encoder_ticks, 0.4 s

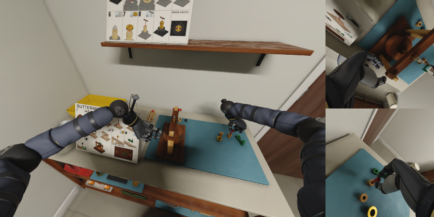R joints 83 58 -106 74 61 -90 127, 527 -542 86, 0 0 -100, -26 -96 1, 2, tips 15 35 124, 16 60 125, 6 44 69, -10 40 61, -21 40 55. L joints 70 31 -73 101 93 -70 126, 471 -46 217, -33 -88 -34, -31 -24 92, 30, tips 15 -24 124, 24 -69 125, 6 -69 125, -10 -40 66, -21 -39 59. Torso joints 705. Base. Camera 135 -14 648, 77 -12 -63, -15 -99 0
2991,2711,845,2891,2745,1028,3498,2,15,35,124,16,60,125,6,44,69,-10,40,61,-21,40,55,2849,2402,1217,3196,3110,1248,3484,30,15,-24,124,24,-69,125,6,-69,125,-10,-40,66,-21,-39,59,705,0,0,2048

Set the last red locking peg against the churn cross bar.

3039,2768,891,2981,2826,984,3497,0,16,47,120,18,48,120,6,44,65,-10,41,58,-21,40,52,2847,2402,1215,3195,3108,1250,3483,30,15,-24,125,24,-69,125,6,-69,126,-10,-40,67,-21,-39,59,707,0,0,2048
